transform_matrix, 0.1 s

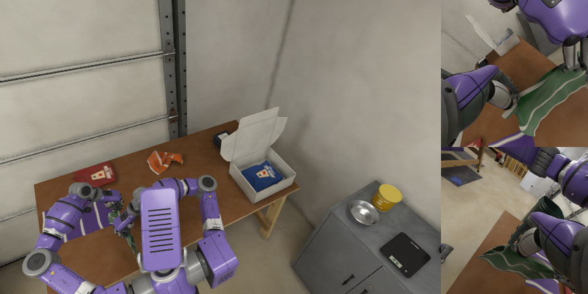R 382 76 255, 0 -1 -100, 1 100 -1, 0, tips 13 47 121, 23 55 125, 3 56 126, -12 51 122. L 533 83 253, 0 1 -100, 0 100 1, 0, tips 19 -49 121, 23 -59 126, 5 -48 121, -13 -51 122. Base. Camera -272 75 1390, 58 -41 -70, -51 -86 8
right matrix: -1.000 0.005 0.001 0.382 0.005 1.000 -0.007 0.076 -0.001 -0.007 -1.000 0.255; gripper: 0.000; thumb: 0.013 0.047 0.121; index: 0.023 0.055 0.125; middle: 0.003 0.056 0.126; ring: -0.012 0.051 0.122
left matrix: -1.000 0.000 0.003 0.533 0.000 1.000 0.008 0.083 -0.003 0.008 -1.000 0.253; gripper: 0.000; thumb: 0.019 -0.049 0.121; index: 0.023 -0.059 0.126; middle: 0.005 -0.048 0.121; ring: -0.013 -0.051 0.122
base: 0.000 0.000 0.000

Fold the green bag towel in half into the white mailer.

right matrix: -1.000 0.006 0.000 0.382 0.006 1.000 -0.007 0.077 0.000 -0.007 -1.000 0.255; thumb: 0.020 0.077 0.103; index: 0.019 0.033 0.115; middle: 0.005 0.043 0.119; ring: -0.013 0.051 0.122
left matrix: -1.000 0.000 0.004 0.533 0.000 1.000 0.007 0.084 -0.004 0.007 -1.000 0.253; thumb: 0.021 -0.076 0.104; index: 0.020 -0.034 0.115; middle: 0.005 -0.045 0.120
base: 0.002 -0.033 0.000
